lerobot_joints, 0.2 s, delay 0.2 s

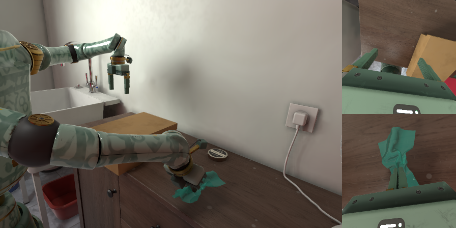R joints 81 6 -88 39 -105 53 -35, 698 -36 17, 35 39 -85, 75 -66 1, 2. L joints 73 87 -51 117 140 -127 -56, 381 431 216, -1 -1 -100, 74 -67 0, 110. Torso joints 287. Camera 603 -605 450, 3 95 -32, 100 -2 3
{"right_j1.pos": 81.5, "right_j2.pos": 6.2, "right_j3.pos": -88.3, "right_j4.pos": 38.6, "right_j5.pos": -105.0, "right_j6.pos": 53.4, "right_j7.pos": -34.8, "right_grip.pos": 2, "left_j1.pos": 73.0, "left_j2.pos": 86.5, "left_j3.pos": -51.3, "left_j4.pos": 117.2, "left_j5.pos": 140.1, "left_j6.pos": -127.0, "left_j7.pos": -56.5, "left_grip.pos": 100, "t1.pos": 287.4}

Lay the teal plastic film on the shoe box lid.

{"right_j1.pos": 82.0, "right_j2.pos": 6.8, "right_j3.pos": -88.6, "right_j4.pos": 40.0, "right_j5.pos": -105.3, "right_j6.pos": 53.8, "right_j7.pos": -33.9, "right_grip.pos": 3, "left_j1.pos": 73.0, "left_j2.pos": 86.6, "left_j3.pos": -51.3, "left_j4.pos": 117.2, "left_j5.pos": 140.1, "left_j6.pos": -127.0, "left_j7.pos": -56.5, "left_grip.pos": 100, "t1.pos": 287.4}
